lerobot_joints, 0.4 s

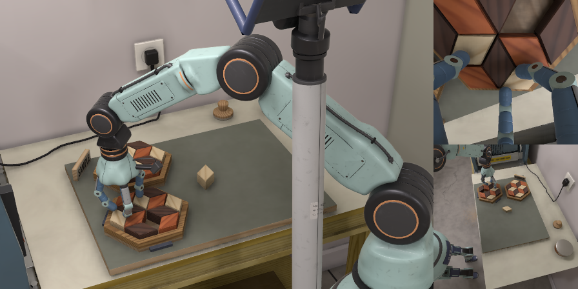R joints -50 45 75 -10 57 -71, 383 460 76, 2 -4 -100, -60 80 -5, 51, tips 0 -56 147, 19 11 146, -20 11 146. Torso joints 289. Base. Camera -928 630 1111, 80 -24 -55, -30 -96 -1
{"j1.pos": -50.5, "j2.pos": 45.1, "j3.pos": 74.7, "j4.pos": -9.6, "j5.pos": 57.2, "j6.pos": -71.3, "grip.pos": 36, "thumb_x.pos": 0.0, "thumb_y.pos": -56.2, "thumb_z.pos": 146.6, "index_x.pos": 19.2, "index_y.pos": 11.4, "index_z.pos": 146.2, "middle_x.pos": -19.6, "middle_y.pos": 10.8, "middle_z.pos": 146.1, "t1.pos": 289.4, "forward.pos": 0.0, "left.pos": 0.0, "turn_left.pos": 0.0}

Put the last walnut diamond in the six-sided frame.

{"j1.pos": -48.9, "j2.pos": 42.9, "j3.pos": 77.1, "j4.pos": -9.4, "j5.pos": 56.9, "j6.pos": -70.4, "grip.pos": 39, "thumb_x.pos": 0.0, "thumb_y.pos": -56.5, "thumb_z.pos": 146.5, "index_x.pos": 21.0, "index_y.pos": 11.8, "index_z.pos": 146.1, "middle_x.pos": -23.1, "middle_y.pos": 14.0, "middle_z.pos": 147.2, "t1.pos": 289.4, "forward.pos": 0.1, "left.pos": 0.0, "turn_left.pos": 0.0}
